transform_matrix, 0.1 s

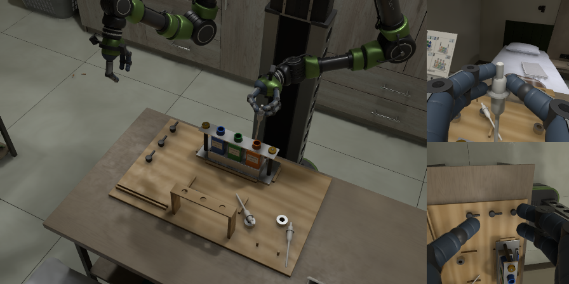R 477 -410 323, -14 -1 -99, -99 -8 14, 39, tips 0 -28 145, 12 28 147, -12 28 146. L 399 69 302, 97 23 0, 23 -97 0, 13, tips 0 16 146, 12 -10 146, -12 -18 146. Base. Camera 1427 415 1298, -61 -31 -73, -46 89 1
right matrix: 0.080 -0.988 -0.136 0.477 -0.997 -0.080 -0.011 -0.410 0.000 0.136 -0.991 0.323; gripper: 0.039; thumb: 0.000 -0.028 0.145; index: 0.012 0.028 0.147; middle: -0.012 0.028 0.146
left matrix: -0.002 0.225 0.974 0.399 0.003 -0.974 0.225 0.069 1.000 0.003 0.001 0.302; gripper: 0.013; thumb: 0.000 0.016 0.146; index: 0.012 -0.010 0.146; middle: -0.012 -0.018 0.146
base: 0.000 0.000 0.000

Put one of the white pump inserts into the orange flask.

right matrix: 0.080 -0.988 -0.136 0.477 -0.997 -0.079 -0.011 -0.410 0.000 0.136 -0.991 0.323; gripper: 0.040; thumb: 0.000 -0.029 0.145
left matrix: -0.001 0.226 0.974 0.400 0.003 -0.974 0.226 0.072 1.000 0.003 0.000 0.292; gripper: 0.000; thumb: 0.000 0.011 0.144; index: 0.012 -0.005 0.145; middle: -0.012 -0.012 0.144
